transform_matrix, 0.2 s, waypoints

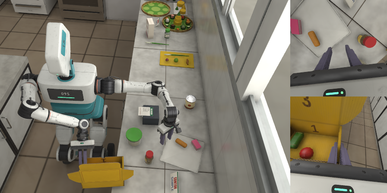R 504 139 67, 80 9 -60, 10 -100 -1, 9. L 313 608 121, 1 -1 -100, 65 -76 1, 50. Base. Camera 1195 435 1434, -68 2 -73, -2 100 5
right matrix: 0.596 0.099 0.797 0.504 0.050 -0.995 0.087 0.139 0.801 -0.012 -0.598 0.067; gripper: 0.009
left matrix: 0.757 0.653 0.008 0.313 0.653 -0.757 -0.008 0.608 0.001 0.011 -1.000 0.121; gripper: 0.050
base: 0.000 0.000 0.000

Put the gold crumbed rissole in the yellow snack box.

right matrix: 0.595 0.098 0.798 0.503 0.044 -0.995 0.090 0.139 0.803 -0.019 -0.596 0.067; gripper: 0.000
left matrix: 0.685 0.729 0.003 0.292 0.729 -0.685 0.000 0.661 0.002 0.002 -1.000 0.097
